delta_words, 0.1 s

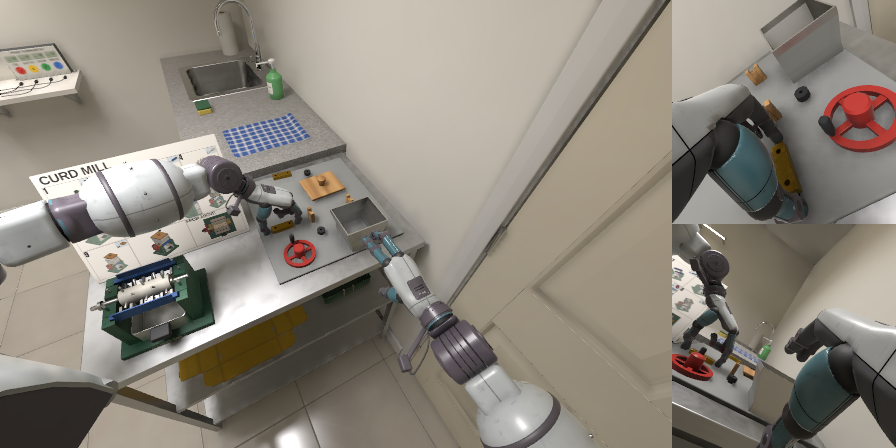R 100 564 363, -33 64 69, -27 -77 58, 119, tips 21 -13 152, 30 129 154, 6 129 155. L -168 636 560, 0 100 0, -90 0 -44, 52, tips 22 -8 154, 22 -108 155, 9 -54 93. Base. Camera 1546, 0 75 66, 100 0 0

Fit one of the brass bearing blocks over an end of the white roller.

R right 0t500501500i500499500m500500500 L right 0 close 12t500494500i500506500m500500498 B500500500
